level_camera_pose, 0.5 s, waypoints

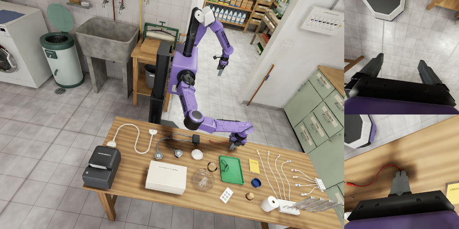R 556 938 645, 0 100 0, 96 0 -27, 1. L 569 825 1390, 0 100 0, 11 0 99, 94. Base. Camera 1790, 11 72 68, 99 -16 0
R639734411500600500596500473001 L642706597500600500511500599094 B500500500

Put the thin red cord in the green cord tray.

R639727411500600500596500473000
